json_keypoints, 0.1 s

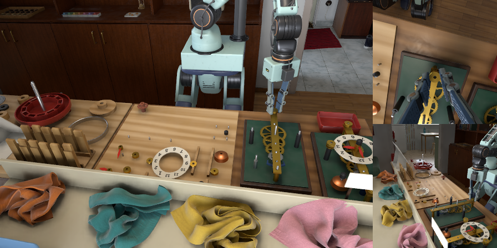R 375 290 97, 0 0 -100, -49 87 0, 22. Base. Camera 1243 196 681, -77 -20 -61, -21 98 -6
{"arm": {"points": [375.2, 290.6, 216.7, 385.3, 271.9, 96.7, 364.7, 308.7, 96.7]}, "base": [0.0, 0.0, 0.000]}

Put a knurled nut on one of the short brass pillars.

{"arm": {"points": [375.8, 291.3, 216.7, 381.0, 275.2, 96.8, 370.4, 306.7, 96.7]}, "base": [0.1, -0.1, 0.000]}
